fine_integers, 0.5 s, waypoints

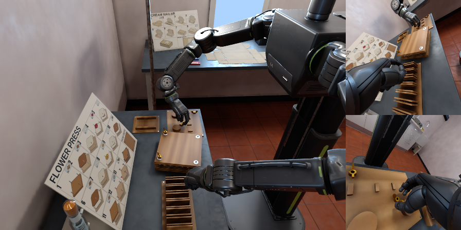R 458 -135 36, -1 0 -100, -68 73 0, 24, tips 12 21 105, 20 58 106, 5 57 105, -8 33 55, -18 33 50. L 454 310 123, 0 0 -100, -54 84 0, 0, tips 28 -66 79, 24 -93 101, 4 -33 54, -8 -32 50, -18 -31 46. Base. Camera 564 719 736, -6 -79 -61, -100 7 0
45802,-13540,3567,11480,-29193,-49,2436,1230,2059,10451,1981,5793,10554,536,5716,10545,-826,3346,5532,-1803,3303,4964,45431,30972,12265,-8890,30125,43,0,2755,-6555,7939,2399,-9268,10144,449,-3343,5401,-810,-3157,4953,-1832,-3136,4572,0,0,0

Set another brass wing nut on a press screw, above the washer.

45836,-13538,1834,11507,-29198,-25,0,1244,3011,10453,1987,4621,10566,535,4634,10554,-829,3389,5501,-1753,3291,4916,45443,31032,12242,-8889,30124,35,0,2758,-6619,7901,2392,-9252,10150,452,-3345,5392,-801,-3123,4964,-1823,-3143,4651,3,-8,-2
